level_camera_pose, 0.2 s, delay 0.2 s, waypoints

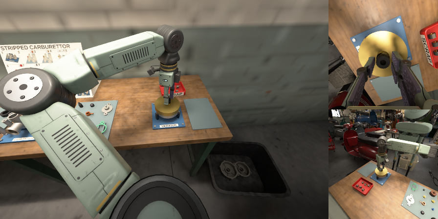R 16 364 421, 0 100 0, 29 0 96, 37. Base. Head -5 46. Camera 482, 0 72 69, 100 0 0
R504591355500600500529500596037 B500500500 E500500

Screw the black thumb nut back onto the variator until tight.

R504591355500600500466500594021 B499500500 E499499
